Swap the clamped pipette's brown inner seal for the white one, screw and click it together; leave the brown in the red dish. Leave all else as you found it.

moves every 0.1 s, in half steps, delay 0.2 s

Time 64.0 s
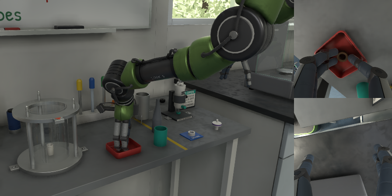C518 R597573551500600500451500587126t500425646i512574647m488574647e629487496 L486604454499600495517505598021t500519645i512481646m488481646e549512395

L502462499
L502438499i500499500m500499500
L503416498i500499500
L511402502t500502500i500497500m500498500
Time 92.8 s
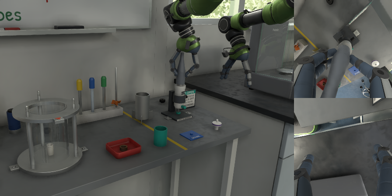C518 R598573550500600500451500587126t500425646i512574647m488574647e629486496 L537563531486599507590516460023t500519643i512479646m488479645e549481453

L495502496502648503500
L494502499502648503500
L494502499501648502500
L496502501500648503500
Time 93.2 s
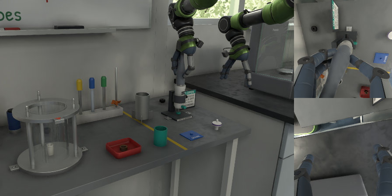C518 R598573550500600500451500587126t500425646i512574647m488574647e629486496 L537563530494599516541517411023t500520643i512479646m488479645e550475458

L497502502500648503500
L497502502498646504500
L498502504497648507500
L501502504495648511500t500465481i500536481m500535482
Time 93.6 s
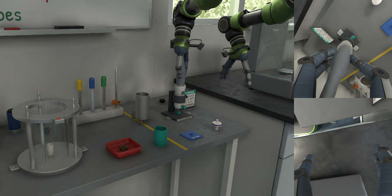C518 R598573551500600500451500587126t500425646i512574647m488574647e629486496 L536563530507599515462516409023t500520643i512479646m488479645e552475458

L502502503496648512500
L502502503496648512500
L504502502499648513500
L503502500501648509500
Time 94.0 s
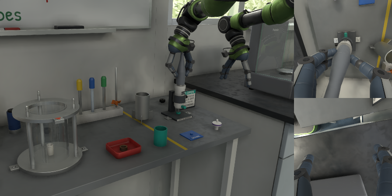C518 R598573551500600500451500587126t500425646i512574647m488574647e629487496 L536563531511599504407511466023t500520643i512480646m488480645e557483452

L503502500503642508500
L502502499503618505500
L502502499502586503500
L502502499501550502500
